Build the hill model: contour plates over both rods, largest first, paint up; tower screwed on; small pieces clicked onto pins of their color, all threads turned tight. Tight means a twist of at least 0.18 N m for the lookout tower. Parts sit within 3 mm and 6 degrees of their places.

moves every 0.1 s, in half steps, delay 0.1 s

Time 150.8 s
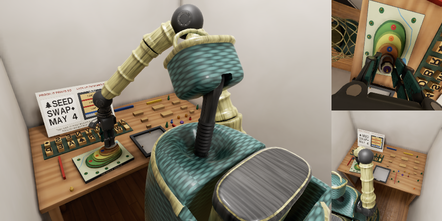C529 R433656447500600500428500569038e521516447

R498500499500410500500e524530580
R498500499500410500500
R500500500500410500500e521538576
R500500500500418500477
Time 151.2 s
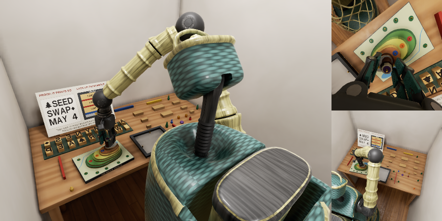C529 R433655447500600500400500508038e526523464

R500500500499454502500
R498500499500490500500
R502500497500504500500
hold
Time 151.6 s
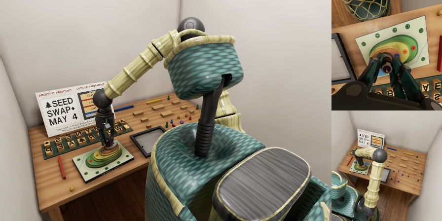C529 R433655448500600500401500488028e527525468

hold
hold
hold
R501500498500524500500
R501500498498546499500e490482469
